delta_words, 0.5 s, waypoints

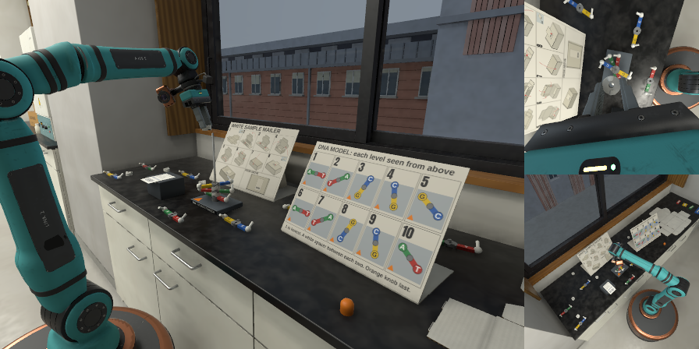R -202 127 1064, 32 94 -13, -38 0 -93, 29. Base. Camera 1231, 0 28 96, 100 1 0

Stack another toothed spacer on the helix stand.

R right 22 up 3 near 15 tipright 1 close 6 B500500500
